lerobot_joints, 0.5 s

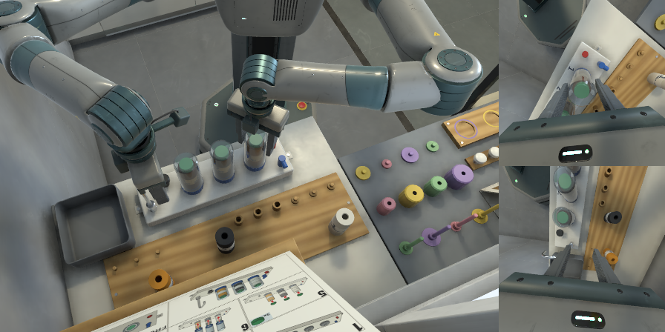R joints 106 39 -89 92 102 -100 121, 636 -239 241, 0 0 -100, 92 38 0, 56. L joints 100 13 -93 112 -81 86 -109, 477 -33 134, 0 0 -100, 45 89 0, 67. Torso joints 593. Base. Camera 933 -56 964, -43 1 -90, -1 100 1
{"right_j1.pos": 105.7, "right_j2.pos": 39.2, "right_j3.pos": -89.0, "right_j4.pos": 91.7, "right_j5.pos": 102.2, "right_j6.pos": -100.2, "right_j7.pos": 121.3, "right_grip.pos": 43, "left_j1.pos": 100.4, "left_j2.pos": 13.3, "left_j3.pos": -92.7, "left_j4.pos": 112.0, "left_j5.pos": -80.9, "left_j6.pos": 85.8, "left_j7.pos": -108.9, "left_grip.pos": 52, "t1.pos": 593.4, "forward.pos": 0.0, "left.pos": 0.0, "turn_left.pos": 0.0}

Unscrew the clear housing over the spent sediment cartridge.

{"right_j1.pos": 105.6, "right_j2.pos": 39.2, "right_j3.pos": -89.0, "right_j4.pos": 91.8, "right_j5.pos": 102.2, "right_j6.pos": -100.2, "right_j7.pos": 121.3, "right_grip.pos": 43, "left_j1.pos": 97.7, "left_j2.pos": 13.2, "left_j3.pos": -89.8, "left_j4.pos": 111.7, "left_j5.pos": -82.2, "left_j6.pos": 89.0, "left_j7.pos": -165.5, "left_grip.pos": 52, "t1.pos": 594.0, "forward.pos": 0.0, "left.pos": 0.1, "turn_left.pos": 0.0}
